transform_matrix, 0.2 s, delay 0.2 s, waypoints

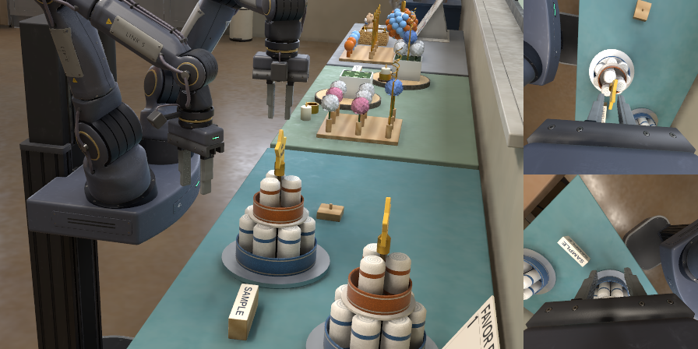R 289 -321 240, 0 0 -100, -85 53 0, 49. L 414 -137 342, 0 0 -100, 100 6 0, 24. Base. Camera 679 -1606 781, -19 91 -36, 98 21 3
right matrix: -0.529 -0.849 0.002 0.289 -0.849 0.529 -0.004 -0.321 0.002 -0.004 -1.000 0.240; gripper: 0.049
left matrix: -0.065 0.998 0.001 0.414 0.998 0.065 0.001 -0.137 0.001 0.001 -1.000 0.342; gripper: 0.024
base: 0.000 0.000 0.000

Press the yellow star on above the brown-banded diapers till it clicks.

right matrix: -0.529 -0.849 0.000 0.289 -0.849 0.529 0.002 -0.321 -0.002 0.002 -1.000 0.240
left matrix: -0.335 0.942 0.001 0.390 0.942 0.335 0.002 -0.085 0.001 0.002 -1.000 0.340
base: 0.000 0.000 -0.001
